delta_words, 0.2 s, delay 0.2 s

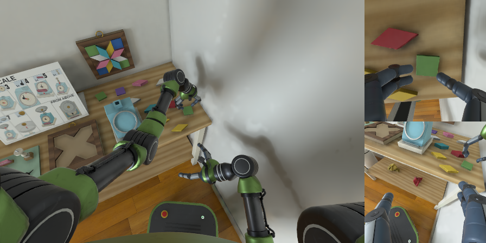R 41 712 233, -56 62 56, 59 -17 79, 126, tips 0 -75 146, 12 74 147, -12 74 147. L 28 775 563, -3 100 -1, 98 3 21, 42, tips 0 29 133, 12 -30 133, -12 -30 133. Base. Camera 1621, 0 86 51, 100 0 0

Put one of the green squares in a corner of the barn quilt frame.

R right 0 L right 2 down 3 away 1 tipaway 1 ccw 1 tipright 1 close 6t500495495i500504496m500504496 B500500500
